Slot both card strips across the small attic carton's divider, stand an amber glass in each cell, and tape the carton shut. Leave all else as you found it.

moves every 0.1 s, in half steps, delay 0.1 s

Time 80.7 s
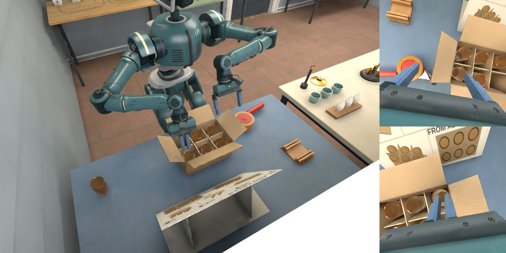C548 R487686382515590459408497460013e404643414 L539676431519591462411500455110e586624500

R406466463504514499500
R404474462504516499500
R402480462502516502500
R402488462502514502500
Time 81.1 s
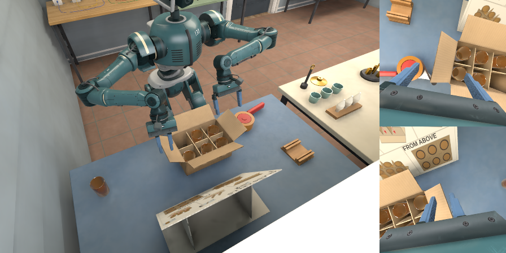C548 R467678374511591460405499470032e390639421 L539676431519591462411500455110e586624500

R402494462502514500500
R400502462502516500500
R400506462502516500500
R400514462502516500500
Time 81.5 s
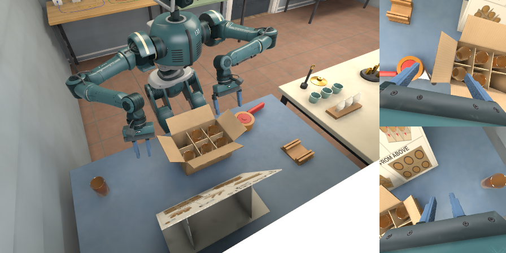C548 R446677366507592460402499481032e379635429 L539676431519591462411500455110e586624500

R402522462502514500500
R404532463502514500500
R408540465502516500500
R411544466502516500500
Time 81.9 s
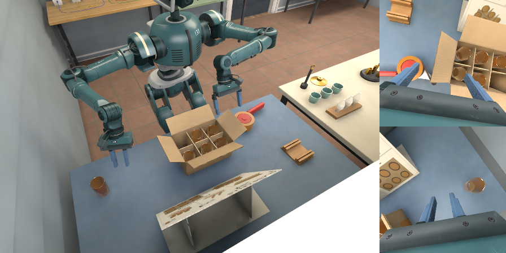C548 R425681359503592461400500492032e373633436 L539676431519591462411500455110e586624500

R415546467500514500500
R429540472500512500500
R447532481500508502500
R469520488500506502500
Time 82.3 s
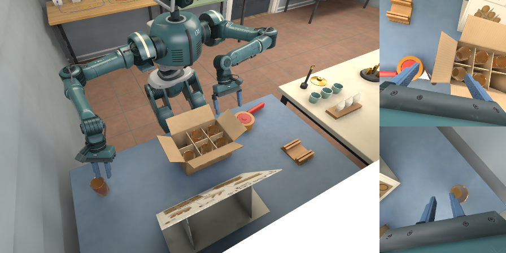C548 R407690352499593462400500502032e371632438 L539676431519591462411500455110e586624500

R487508495
hold
hold
R503516505500500498489
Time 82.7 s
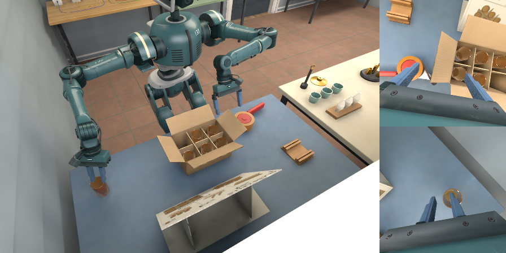C548 R403693350498593463400499505032e371633438 L539676431519591462411500455110e586624500

R504532509
R502544510
R502546508
R503544503
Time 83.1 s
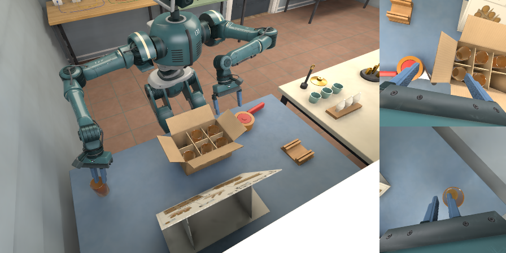C548 R403699352498593462400500505021e371633438 L539676431519591462411500455110e586624500

R502536502500500500479
R500522500
R500510500
hold
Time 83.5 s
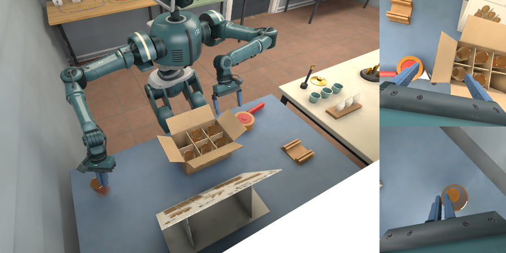C548 R404706352499593462400500505007e371634438 L539676431519591462411500455110e586624500

hold
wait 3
R502502500
R505482503502498500500
R514458507502496500500
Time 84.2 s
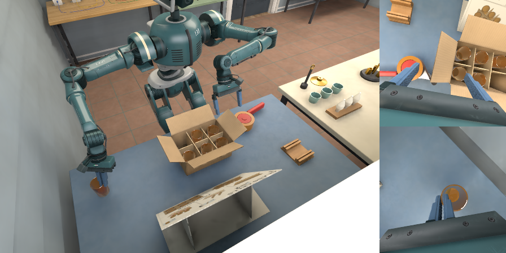C548 R404706352498593462400500505006e371634438 L539676431519591462411500455110e586624500

R528430516500492500500
R543418528498490500500
R550412534498488500500
R555410535500486502500
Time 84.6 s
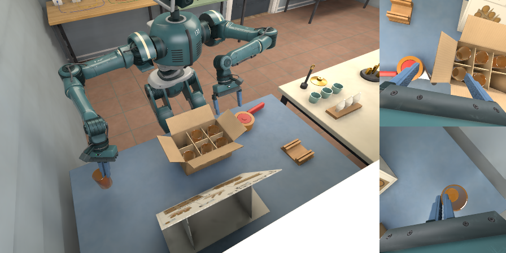C548 R411691357500593462400500499005e370632440 L539676431519591462411500455110e586624500

R555410535502486502500
R557412535500488500500
R561418538500488500500
R569426544500486502500
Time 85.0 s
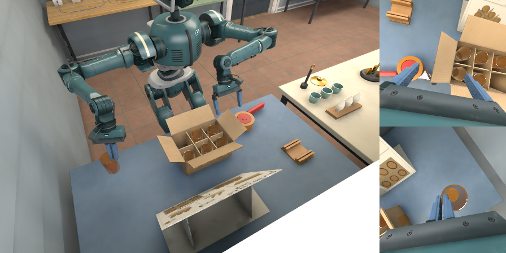C548 R423672364503593462401499489005e369630440 L539676431519591462411500455110e586624500

R578444551500486502500
R585460553500486500500
R590476556500486500500e531504465 Le498500500
R590490558500486500500
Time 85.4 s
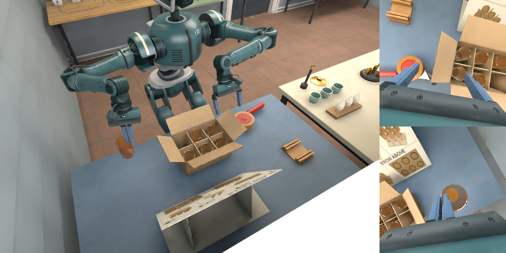C548 R440661375507593463402499479005e374632435 L539676431519591462411500455110e586624500

R593496560500486500500
R593502560500486502500
R592502558500488502500e561508450
R592504558500488500500e566504453
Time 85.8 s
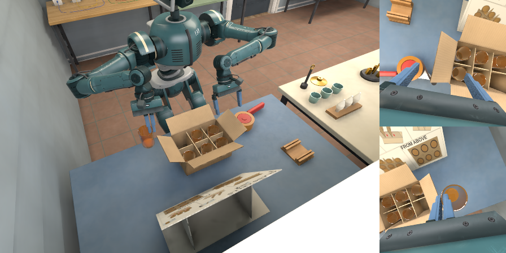C548 R459661387509593463405498470005e383634426 L539676431519591462411500455110e586624500

R590516558500486500500
R588530557500486500500
R578548551500486502500
R569556544500486500500
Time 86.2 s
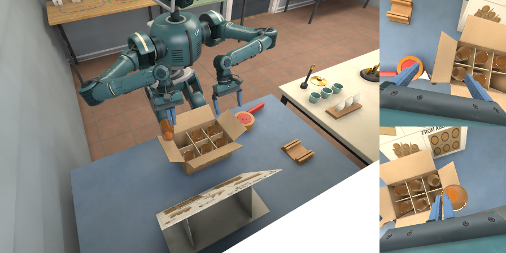C548 R478665399512593464408497461005e398636416 L539676431519591462411500455110e586624500

R550552532500490500500
R531538522500494500500
R517520511
hold
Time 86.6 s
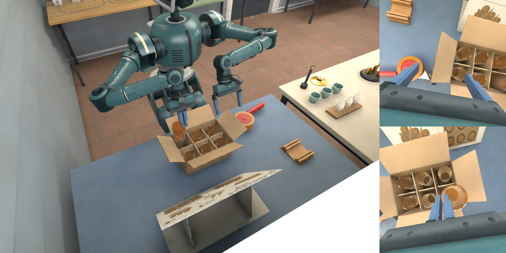C548 R488675406514593465411497455005e407641413 L539676431519591462411500455110e586624500

R500500500
R498500500
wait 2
R503516495
R504532491
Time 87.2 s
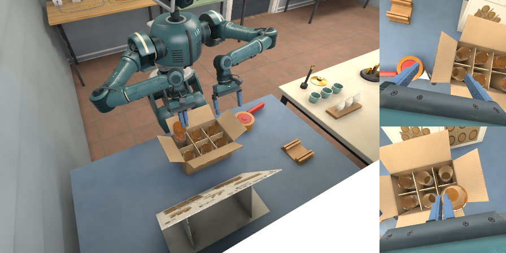C548 R488676406514593465411497455005e408641412 L539676431519591462411500455110e586624500

R503544493
R502548498
R500558500
R500568500
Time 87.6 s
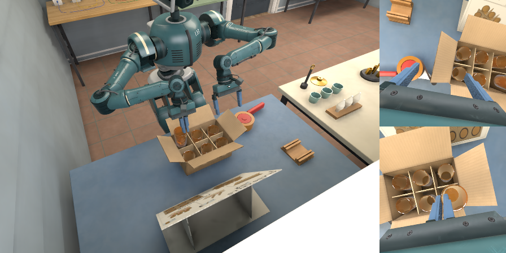C548 R489684404514593465411497455005e407645413 L539676431519591462411500455110e586624500

R500562500
R500548500e497514505
R498536500e497504503
R498530500
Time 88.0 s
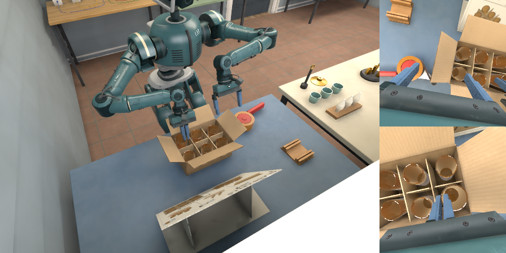C548 R489697404514593465411497455005e406649414 L539676431519591462411500455110e586624500

R500528500
R500524502
R500514502
R500504500
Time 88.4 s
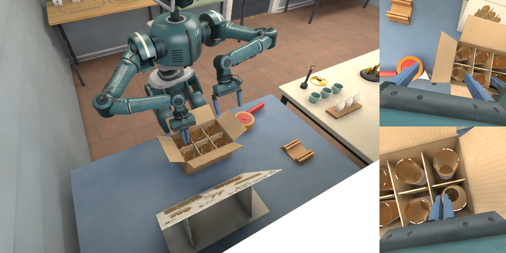C548 R489703405514593465411497455005e406651415 L539676431519591462411500455110e586624500

hold
hold
R500504500500500500510
R500504500500500500505
hold
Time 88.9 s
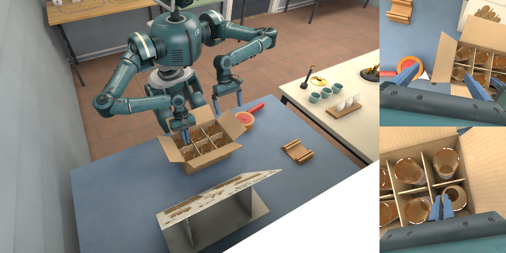C548 R489703405514592465411497455008e406651415 L539676431519591462411500455110e586624500

hold
R500488500
R498466500
R497448497500498500500
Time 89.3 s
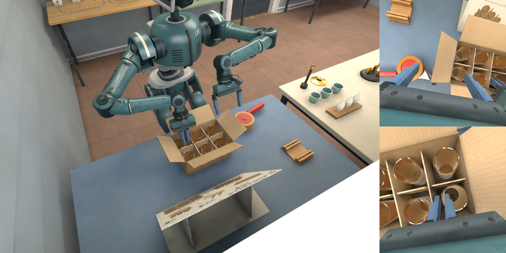C548 R489703405514593465411497455010e406651415 L539676431519591462411500455110e586624500

R494438493500494498500
R489446486499484496500
R483464477498472492500
R479478470498466490489
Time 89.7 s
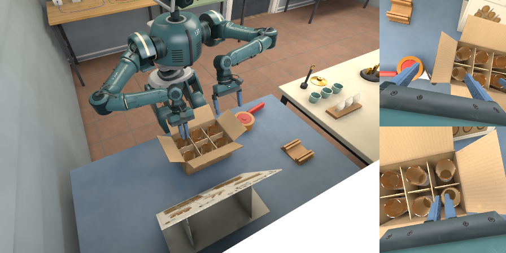C548 R487691403518592465413498450010e403646415 L540676431519591462411500455110e586624500

R477482468496462491500
R477480470496462491500
R477480470496462489500
R475480469497462488500
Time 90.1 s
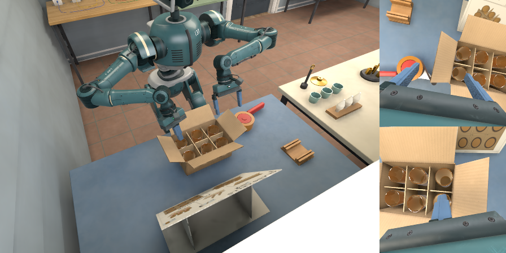C548 R483687397532590470430502429000e390642421 L539676431519591462411500455110e586624500

R475480471498462490500
R475478471496462491500
R477478470496462489500
R475478471496462489500
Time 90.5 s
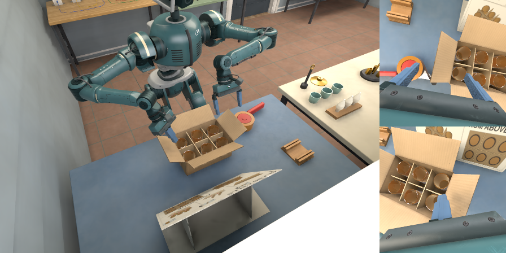C548 R477683390546586479452504412000e381638428 L539676431519591462411500455110e586624500

R476480473496462491500
R476482473496460491500
R473486471496460491500
R471490471496462491500
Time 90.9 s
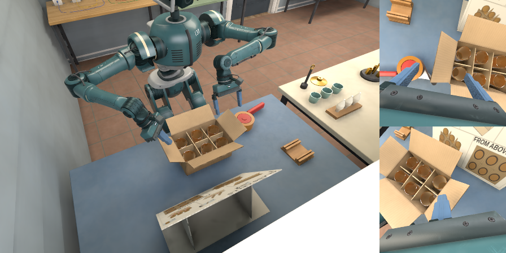C548 R472678384557582491479504402000e378636431 L539676431519591462411500455110e586624500

R471494471496462491500
R471498471498462490500
R471502471498462490500
R476504474496468491500
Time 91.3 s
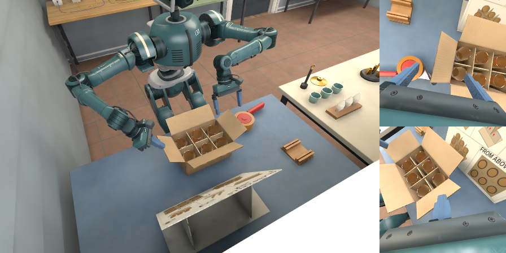C548 R466677378563577506506503400000e379637429 L539676431519591462411500455110e586624500

R482502481496476493500
R489502488497484497500
R495500495
hold
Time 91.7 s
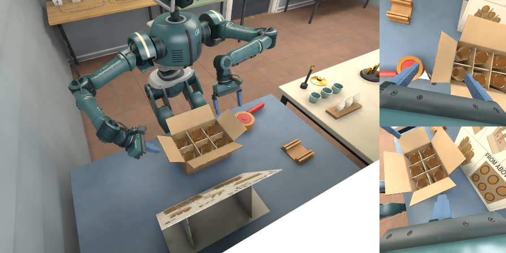C548 R462677374565574517525500403000e383640426 L539676431519591462411500455110e586624500

hold
hold
R507526503 L497524497
R511550506 L494550493500498500500
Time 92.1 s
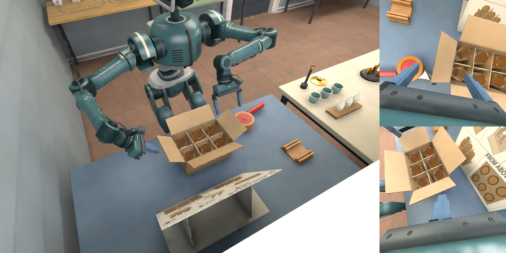C548 R462677374565574517526500403000e383640426 L539676431519591462411500455110e586624500

R521566510 L490572492
R529560512e509510494 L485572489
R542522522500498500500 L472536486
R553478527 L461494480
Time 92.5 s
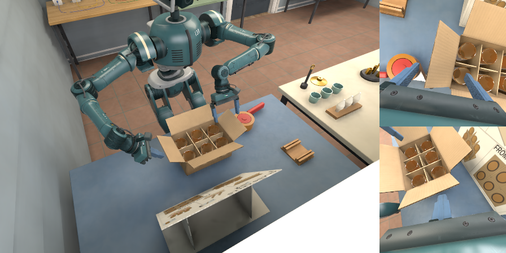C548 R466689376564574517526500403000e384642426 L538689429519591463411500454110e584631497

R560466532 L452468476
R565478535 L451466474
R569498536 L443478471
R569516534 L438490468
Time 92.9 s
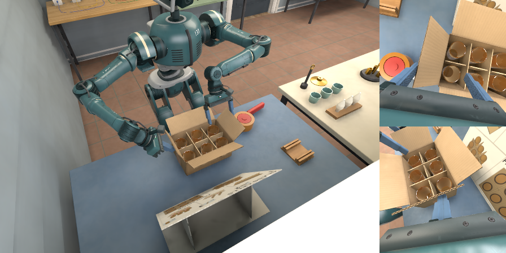C548 R478684382564575517526500404000e387642424 L529684425521591463411501454110e577629491

R566532533502500500500 L436506467
R560540532 L438508468
R548542524 L443514471498500502500
R535540521 L445524473
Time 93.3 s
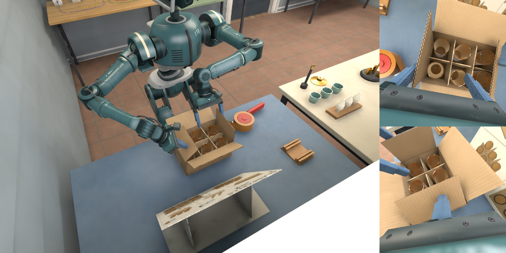C548 R491690389564575517526500403000e392646420 L517684419520591463411501454110e566630483

R519528512 L452534476
L457544479
L468548482
R500500498 L477544489
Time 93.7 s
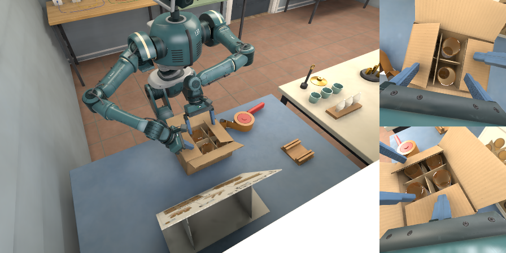C548 R496695391565574518526500404000e395648419 L507690414520591463411501454110e556634478

R494484493 L489528494
R488464484
R485446460
R488442437e519480486
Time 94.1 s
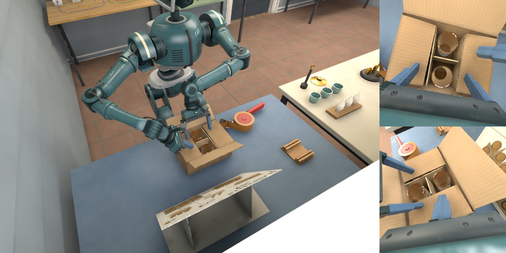C548 R495691390565574518526500404000e395647419 L505696412520590462411501454110e553637477

R501448420
R518462412
R543482413
R562496419
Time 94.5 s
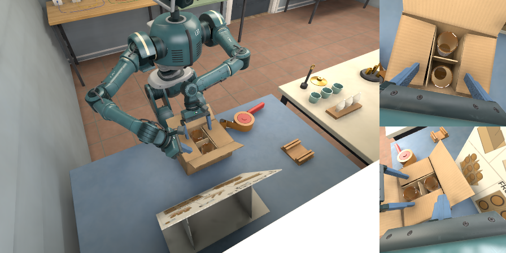C548 R495680375565574518526500404000e403644415 L504696412520590462411501454110e553637477

R572506425
R567516432
R548542457
R525564482
